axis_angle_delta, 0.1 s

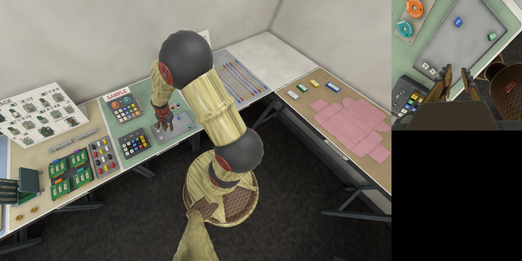R 473 29 80, 1 1 -100, -83 -55 -1, 26. Camera 27 153 885, 35 -28 -89, -62 -79 0

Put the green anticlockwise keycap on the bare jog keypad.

position: -1.7 -5.5 0.0; rotation: -0.05 0.05 1.00 8.0
